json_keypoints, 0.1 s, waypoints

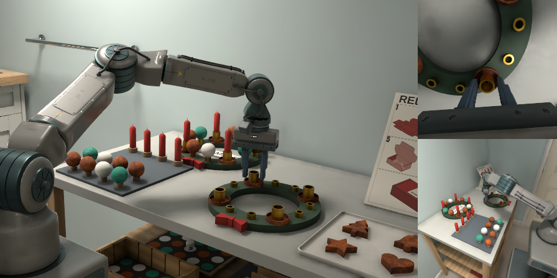R 624 -192 47, 0 -1 -100, -28 96 -1, 36. Base. Camera -449 -787 491, 79 55 -28, 58 -82 3
{"arm": {"points": [623.3, -191.3, 166.6, 631.2, -218.6, 46.8, 615.8, -165.3, 46.5]}, "base": [0.0, 0.0, 0.000]}

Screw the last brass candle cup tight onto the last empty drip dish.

{"arm": {"points": [622.1, -191.3, 166.9, 630.9, -218.4, 47.0, 613.8, -165.6, 46.7]}, "base": [-0.1, 0.0, 0.000]}
